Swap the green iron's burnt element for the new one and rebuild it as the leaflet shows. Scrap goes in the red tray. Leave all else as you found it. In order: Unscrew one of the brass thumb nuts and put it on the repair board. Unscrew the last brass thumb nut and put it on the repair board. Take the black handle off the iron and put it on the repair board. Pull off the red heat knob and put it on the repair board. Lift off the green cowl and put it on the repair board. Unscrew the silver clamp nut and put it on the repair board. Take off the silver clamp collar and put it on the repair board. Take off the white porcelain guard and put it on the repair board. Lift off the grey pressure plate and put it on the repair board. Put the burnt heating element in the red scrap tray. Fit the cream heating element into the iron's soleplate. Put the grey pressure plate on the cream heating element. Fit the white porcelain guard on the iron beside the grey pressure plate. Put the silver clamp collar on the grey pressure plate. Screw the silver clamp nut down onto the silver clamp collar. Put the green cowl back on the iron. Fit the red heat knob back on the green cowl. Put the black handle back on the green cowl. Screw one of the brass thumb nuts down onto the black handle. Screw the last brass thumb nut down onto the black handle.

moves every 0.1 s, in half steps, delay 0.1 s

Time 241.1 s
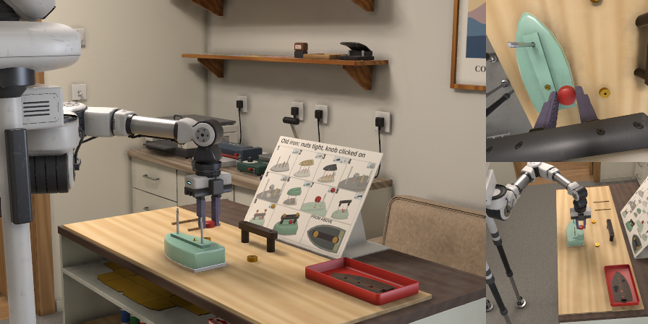C510 R477622705500600500579499561029e389557723

R472520484
R487520491
R495514497
R500508500
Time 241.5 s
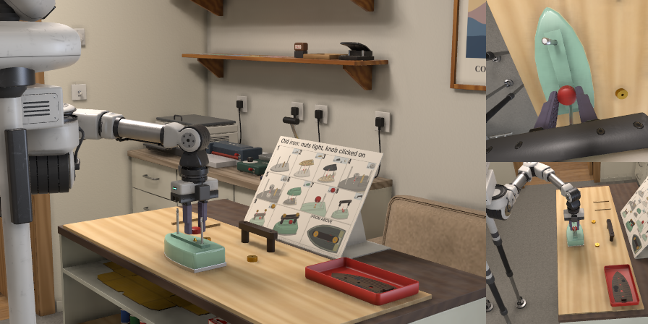C510 R470625702500600500579500561029e384558722

hold
hold
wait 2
R500502500
R500506500
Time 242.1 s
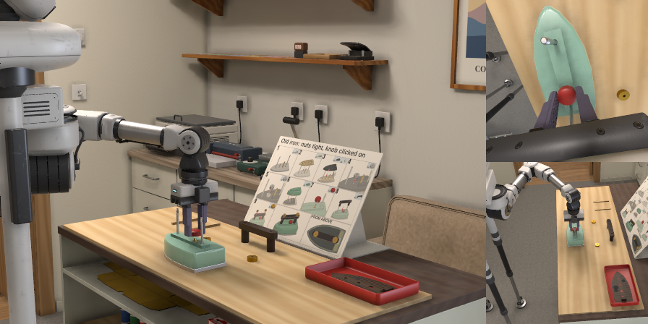C510 R470626702500600500579500561029e384559722

R500508500
R500510500
R500512500
R500510500
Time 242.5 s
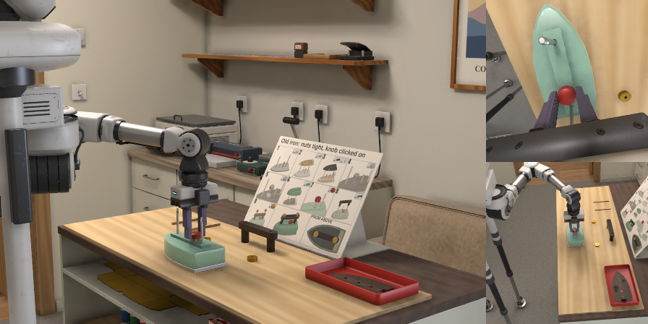C510 R470628702500600500579500561029e384559722

hold
hold
hold
R500504500
R500508500
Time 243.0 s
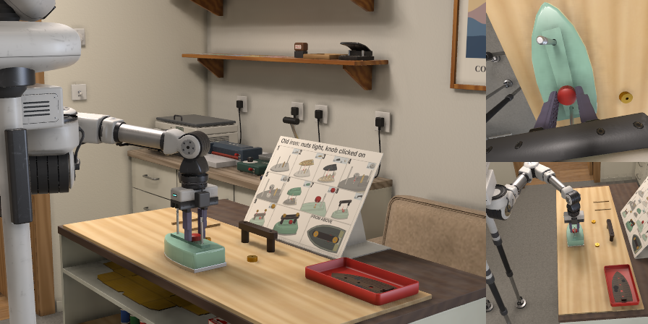C510 R470629702500600500579500561029e384560722

R500508500
R500512500
R500514500500500500500
R500516500
R500518500
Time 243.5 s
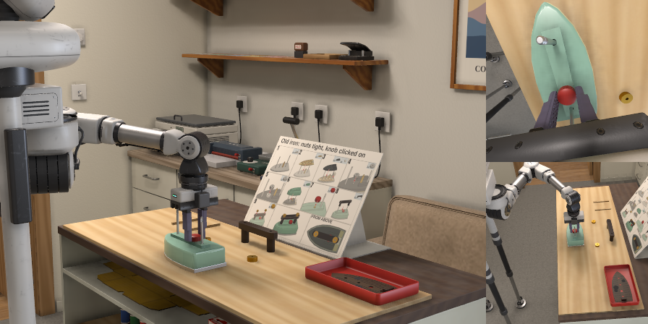C510 R470629702500600500579500561029e384560722

hold
R500512500
R500508500
R500504500
R500500500
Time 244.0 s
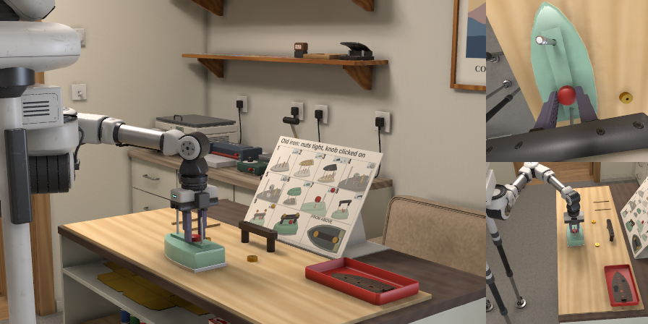C510 R470629702500600500579500561029e384560722

hold
hold
R500500500500500500514
hold
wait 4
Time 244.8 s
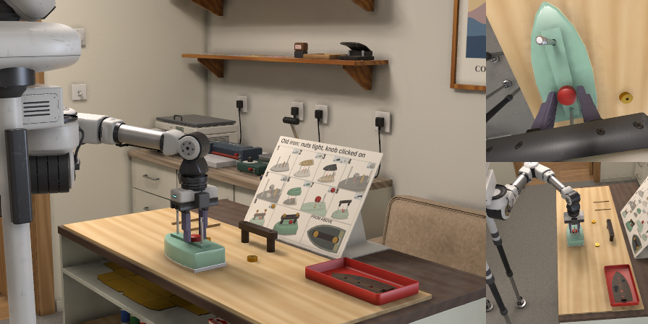C510 R470629702500600500579500561042e384560722

R500488500
R500464500
R512448511
R534442532
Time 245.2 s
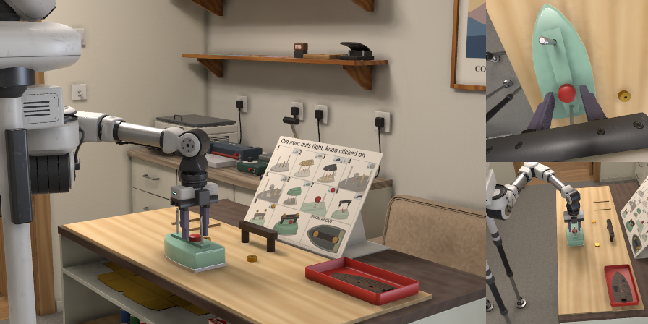C510 R470626702500600500579500561043e383559722

R557452555
R573470568
R578486571
R578498574
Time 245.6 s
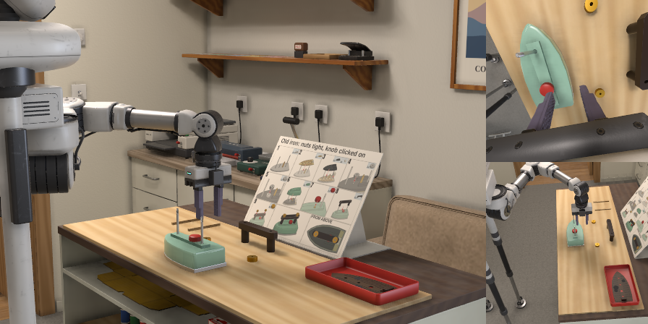C510 R480616711500600500579500561043e392555723

R578506574
R578514574
R572522569
R563528561
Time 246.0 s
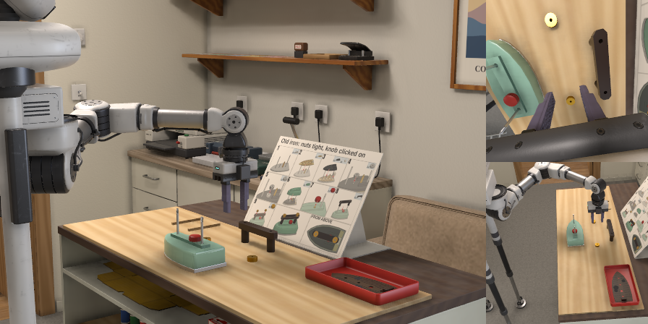C510 R497617727500600500579501561043e408557723

R550532548
R537536534
R523534523
R511528512
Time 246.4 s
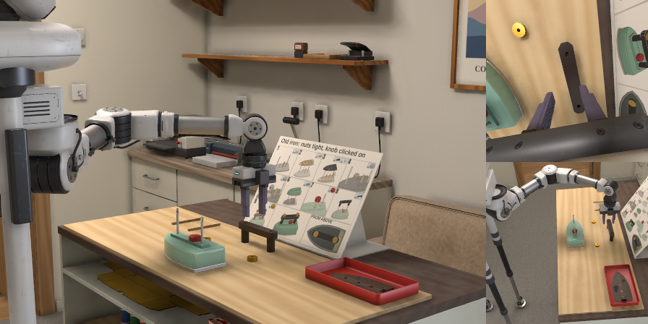C510 R507623737500600500579500561043e419561722

R504518505
hold
hold
hold
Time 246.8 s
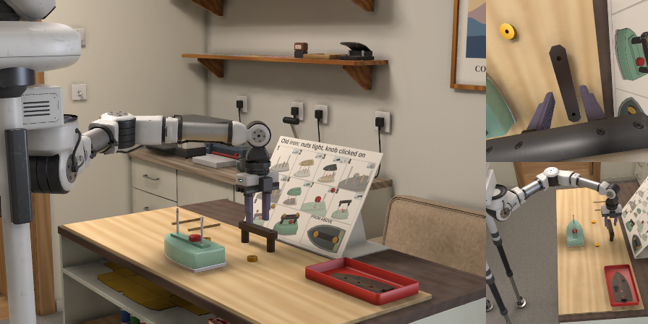C510 R509627739500600500579500561043e421564722

R500514500
R500528500
R500532500
R502526501
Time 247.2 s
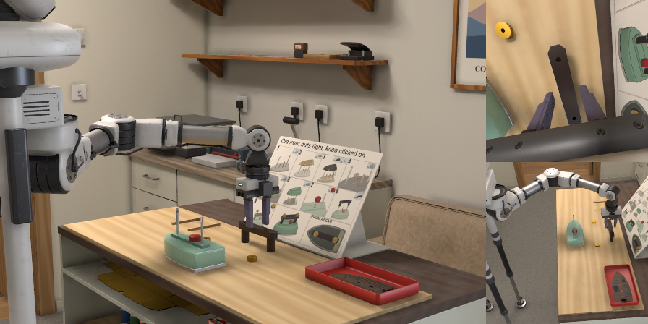C510 R509630739500600500579500561043e421565722

R502520501
R500514500
hold
hold
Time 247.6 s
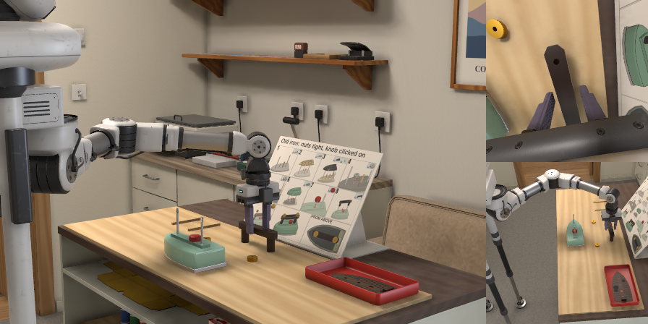C510 R509634739500600500579500561043e422567722

R500500500500500500474
hold
hold
hold
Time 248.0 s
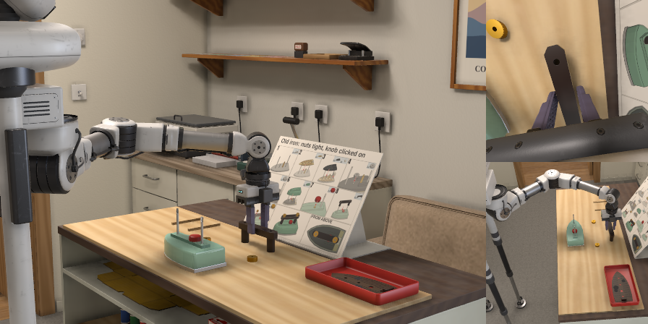C510 R509634739500600500579500561027e421567722

hold
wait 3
R500480500
R498458499
R492428494
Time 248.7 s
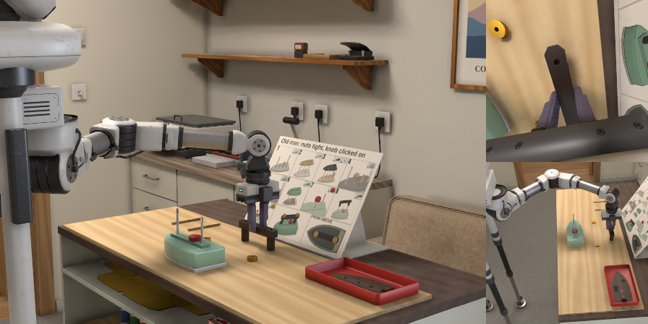C510 R509632739500600500579500561025e421567722

R480408487
R464400474
R449408461
R436420452
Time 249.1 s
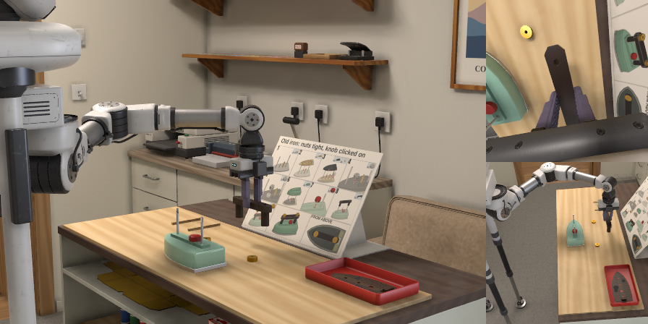C510 R504613735500600501579499561025e416557722

R427432444e425468501
R420444440e417474498
R415456436
R413466435
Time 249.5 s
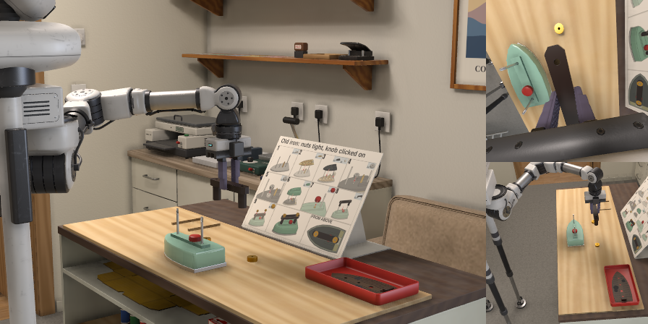C510 R488600723501600501579499561025e401550722

R415476436
R422490444
R434504451
R454518465
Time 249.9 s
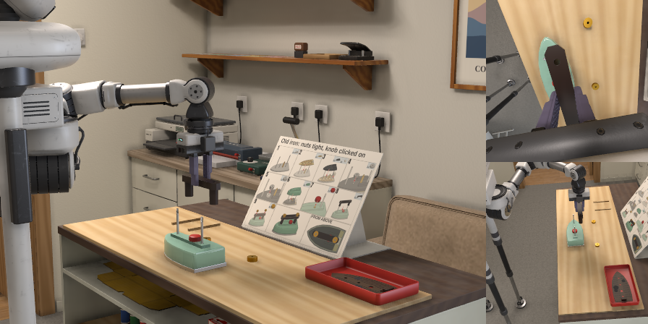C510 R472596710501600501579499561025e385546719

R472526477
R488524489
R495516497
hold
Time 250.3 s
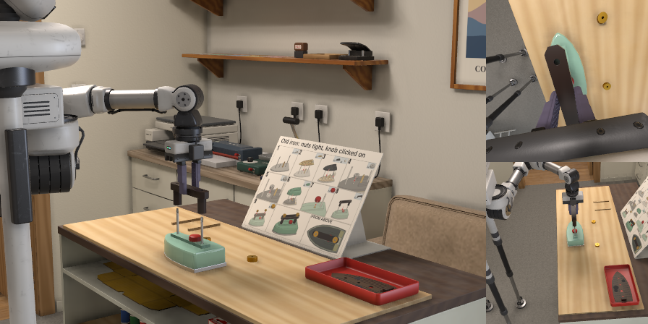C510 R467601706500600500579500561025e378548719

R500502500
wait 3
R500500500
R500502500
R500508500
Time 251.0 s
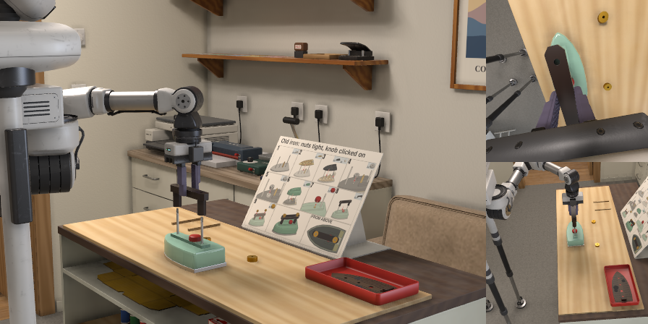C510 R467602706500600500579500561025e378548719

R500510500
R500512500
R500510500
R500512500
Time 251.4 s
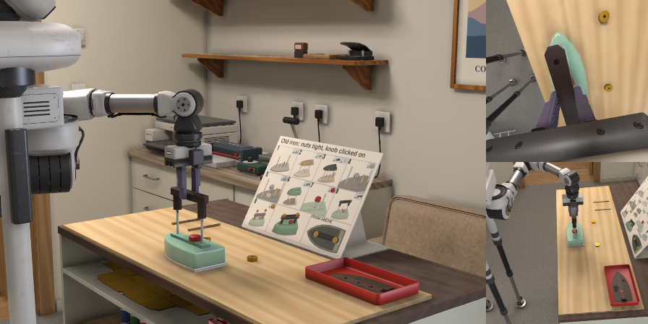C510 R467604706500600500579500561025e378549719

R500512500
R500512500
R500510500
R500510500
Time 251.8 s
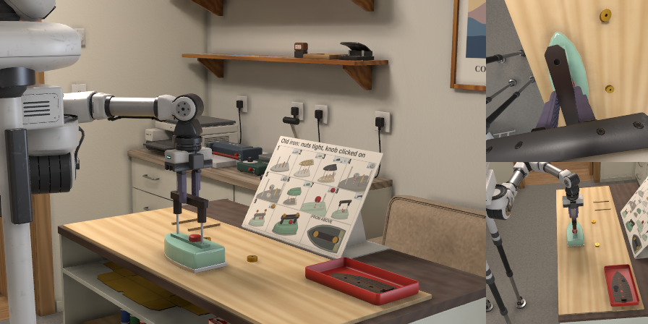C510 R467606706500600500579500561025e378550719

R500510500
hold
R500502500
hold
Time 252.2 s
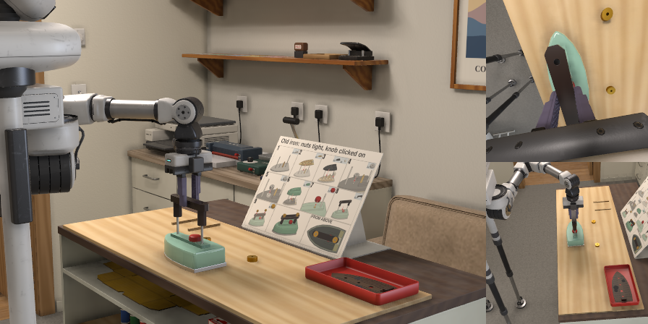C510 R467608706500600500579500561025e378551720

hold
R500514500
R500530500
R500536500
R500532500
